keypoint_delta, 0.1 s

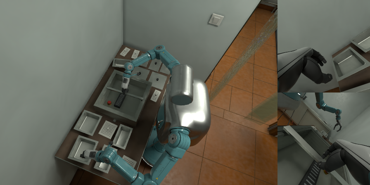R -25 1285 766, -6 98 -21, -28 -22 -93, 5, tips 17 33 124, 15 63 126, 7 45 62. L -229 1218 237, -20 98 2, 97 20 -11, 41, tips 15 -19 124, 21 -75 126, 4 -75 125. Base. Camera 1426, 6 86 51, 100 -7 0

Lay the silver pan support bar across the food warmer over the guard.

R501505506496496483500497493t501516495i503483494m500500500 L500500500495499500504501499t500500500i500501500m500500500 B500500500
